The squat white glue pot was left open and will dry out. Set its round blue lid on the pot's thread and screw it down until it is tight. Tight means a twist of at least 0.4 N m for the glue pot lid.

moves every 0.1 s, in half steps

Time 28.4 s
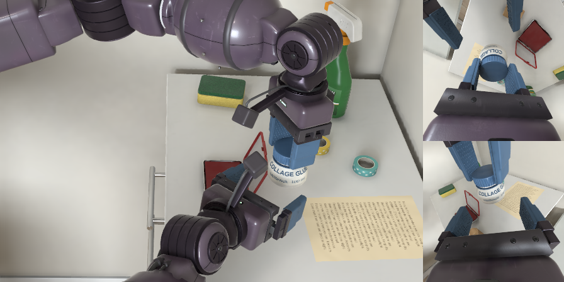C539 R533671427561518577579500438094e464688318 L541663436500600499457500590050e469628483

hold
hold
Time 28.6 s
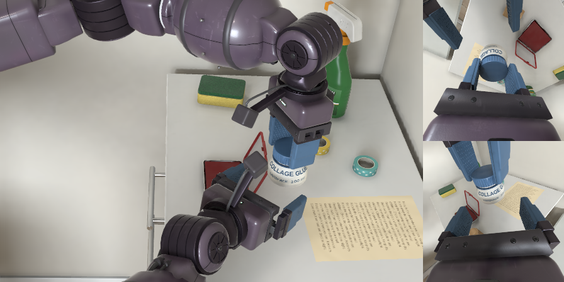C539 R533670426561518577579500438094e464688318 L541663436500600499457500590050e469628483

L501504502
R497502499 L500504500
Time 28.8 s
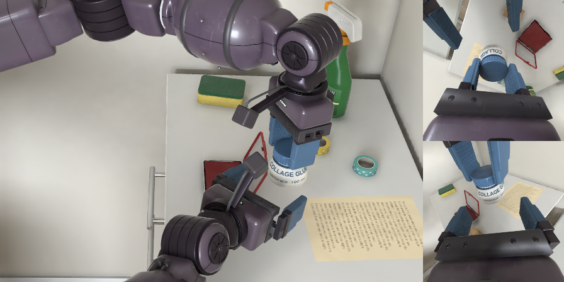C539 R533671426561518577579500438094e464688318 L541663436500600499457500590050e469628483

L502504499
hold
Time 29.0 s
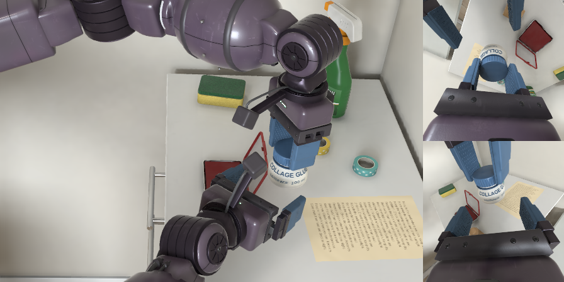C539 R533671426561518577579500438094e463688318 L541663436500600499457500590050e469628483

hold
hold
hold
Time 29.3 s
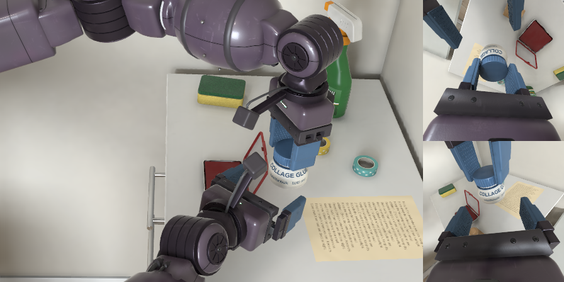C539 R533671426561518577579500438094e463688318 L541664436500600499457500590050e469628483

R514502519500500500492
R529502539e522482535
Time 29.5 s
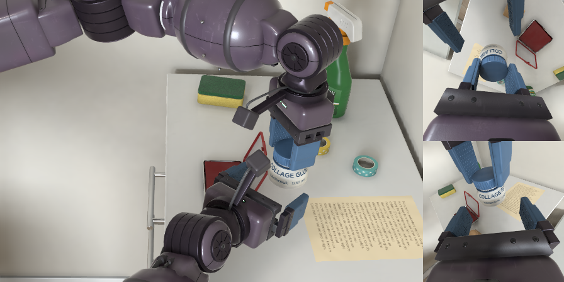C539 R534671428561518577579500438094e464688320 L541663436500600500457500590050e469628483

R534502548e525470540 Le498494501
R532500542e522476541 L500500500
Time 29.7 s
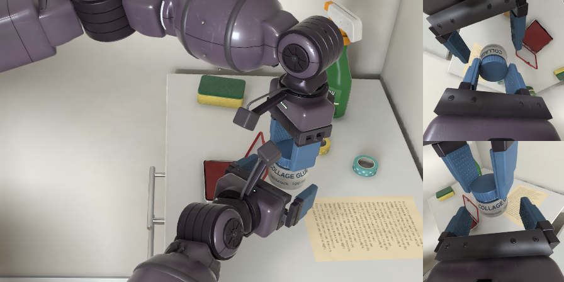C539 R538671433561518577579500438094e467685324 L541664436500600499457500590050e469628483

R526500534e514488537
R519502526e509494529
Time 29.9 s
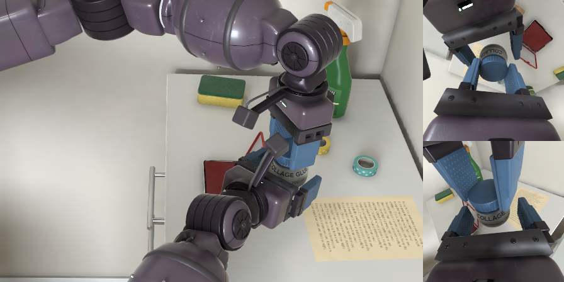C539 R541671438561518577579500438086e469683328 L541663436500600499457500590050e468627483

R511504513e505498515
hold
